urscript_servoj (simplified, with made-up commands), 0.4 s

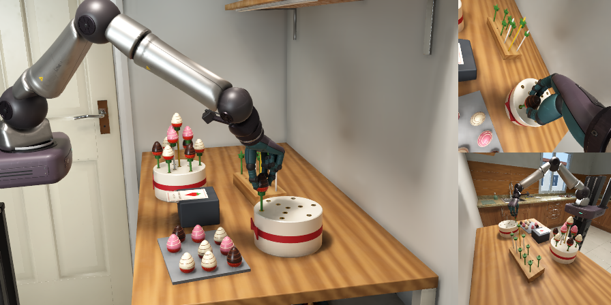R joints 42 54 14 69 32 50 -92, 619 -246 171, 0 0 -100, 79 61 0, 27, tips 15 26 124, 24 68 125, 6 69 125, -10 43 56, -22 42 51. Torso joints 780. Base. Camera 289 -1302 550, 22 94 -26, 97 -24 -3
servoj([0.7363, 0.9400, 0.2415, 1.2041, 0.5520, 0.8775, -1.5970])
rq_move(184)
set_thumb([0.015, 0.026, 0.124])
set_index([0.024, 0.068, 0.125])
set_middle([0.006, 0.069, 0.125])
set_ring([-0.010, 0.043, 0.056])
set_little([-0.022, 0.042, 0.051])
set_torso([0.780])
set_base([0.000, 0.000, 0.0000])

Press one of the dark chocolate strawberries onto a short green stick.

servoj([0.7388, 0.9543, 0.2451, 1.2075, 0.5539, 0.8619, -1.6097])
rq_move(157)
set_thumb([0.015, 0.020, 0.124])
set_index([0.023, 0.073, 0.125])
set_middle([0.006, 0.075, 0.125])
set_ring([-0.010, 0.043, 0.055])
set_little([-0.021, 0.041, 0.052])
